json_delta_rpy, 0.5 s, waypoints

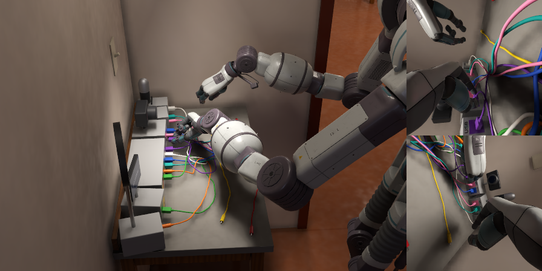R 697 -377 93, 38 -45 -81, 75 66 -1, 8, tips 21 38 153, 24 78 155, 9 54 93. L 771 -152 47, 76 9 -65, -23 96 -14, 3, tips 17 -42 153, 24 -75 155, 9 -56 78. Base. Camera 327 1274 1084, 19 -80 -57, -98 -21 -4

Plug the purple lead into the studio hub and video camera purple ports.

{"right": {"position": {"x": 0.1, "y": -0.1, "z": 0.1}, "grip": 0.06, "thumb": {"thumb_x": 0.1, "thumb_y": -0.1, "thumb_z": 0.0}, "index": {"index_x": -0.1, "index_y": -0.6, "index_z": 0.0}, "middle": {"middle_x": 0.0, "middle_y": 0.0, "middle_z": 0.1}}, "left": {"position": {"x": 3.8, "y": -0.7, "z": -0.6}, "rotation": {"roll": -0.2, "pitch": -0.1, "yaw": 0.0}, "grip": 0.00, "thumb": {"thumb_x": 2.2, "thumb_y": -9.6, "thumb_z": -2.6}, "index": {"index_x": 1.1, "index_y": 8.5, "index_z": -2.3}, "middle": {"middle_x": 0.0, "middle_y": 0.0, "middle_z": -0.1}}}
